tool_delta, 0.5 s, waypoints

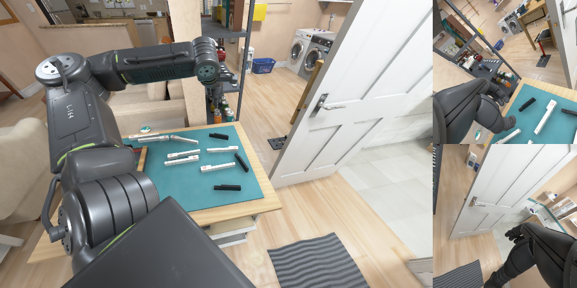R 472 19 120, 0 100 0, 67 0 75, 81, tips 13 -10 103, 18 89 104, 3 90 105, -11 90 102, -24 88 86. L 4 286 492, 0 100 0, -21 0 -98, 27, tips 13 -21 103, 18 -59 105, 3 -62 105, -10 -62 102, -23 -64 92. Base. Head 42 46. Camera 1431, 0 72 69, 100 0 0

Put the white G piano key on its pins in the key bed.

R500500500 L370516682499500456504t499504501i500498500m500501500r500500500l500500500 B500500500
